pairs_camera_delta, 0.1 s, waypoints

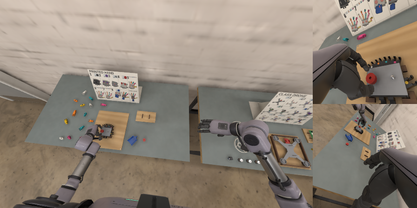R 318 172 628, 0 39 92, -96 -26 11, 96, tips 15 -12 123, 26 105 124, 5 106 125, -16 106 122, -40 102 103. L -463 224 862, 2 38 92, 31 88 -37, 19, tips 15 -23 124, 23 -70 125, 5 -44 74, -11 -40 66, -27 -38 59. Base. Camera 944, 0 -39 -92

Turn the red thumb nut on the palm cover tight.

R: position x=-1 y=-1 z=+0 rotation rx=-0.1 ry=+0.3 rz=+0.3 thumb thumb_x=+0 thumb_y=+0 thumb_z=+0 index index_x=+0 index_y=+0 index_z=+0 middle middle_x=+0 middle_y=+0 middle_z=+0 ring ring_x=+0 ring_y=+0 ring_z=+0 little little_x=+0 little_y=+0 little_z=+0 | L: position x=+1 y=+0 z=+1 rotation rx=+0.0 ry=-10.8 rz=-24.2 grip=-1 thumb thumb_x=+0 thumb_y=+0 thumb_z=+0 index index_x=+0 index_y=+0 index_z=+0 middle middle_x=+0 middle_y=+0 middle_z=-1 ring ring_x=+0 ring_y=+0 ring_z=+0 little little_x=+0 little_y=+0 little_z=+0 | base forward=+0 left=+0 turn_left=+0.0
